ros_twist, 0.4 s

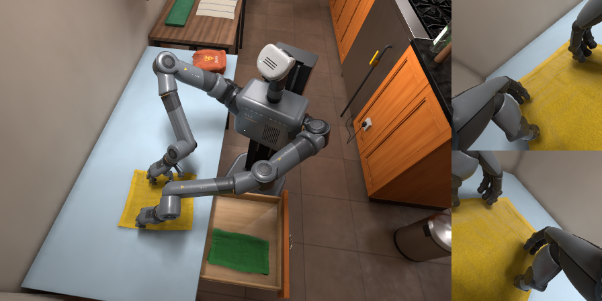R 494 -307 837, -1 0 -100, 66 -75 -1, 56, tips 17 10 124, 27 83 125, 6 83 125, -16 84 121. L 658 -223 841, 0 0 -100, -47 88 0, 56, tips 16 -10 123, 27 -83 124, 6 -83 124, -16 -83 121. Base. Camera 777 167 1841, -48 -25 -84, -50 87 2

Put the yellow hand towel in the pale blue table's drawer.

right_twist: {linear: {x: 0.001, y: -0.003, z: -0.035}, angular: {x: 0.00, y: 0.00, z: 0.02}}
right_gripper: {position: 0.056}
right_thumb: {thumb_x: 0.000, thumb_y: 0.000, thumb_z: 0.000}
right_index: {index_x: 0.000, index_y: 0.000, index_z: 0.000}
right_middle: {middle_x: 0.000, middle_y: 0.000, middle_z: 0.000}
right_ring: {ring_x: 0.000, ring_y: 0.000, ring_z: 0.000}
left_twist: {linear: {x: 0.000, y: -0.002, z: -0.035}, angular: {x: 0.00, y: 0.00, z: 0.00}}
left_gripper: {position: 0.057}
left_thumb: {thumb_x: 0.000, thumb_y: 0.000, thumb_z: 0.000}
left_index: {index_x: 0.000, index_y: 0.000, index_z: 0.000}
left_middle: {middle_x: 0.000, middle_y: 0.000, middle_z: 0.000}
left_ring: {ring_x: 0.000, ring_y: 0.000, ring_z: 0.000}
cmd_vel: {linear: {x: 0.000, y: 0.000}, angular: {z: 0.000}}
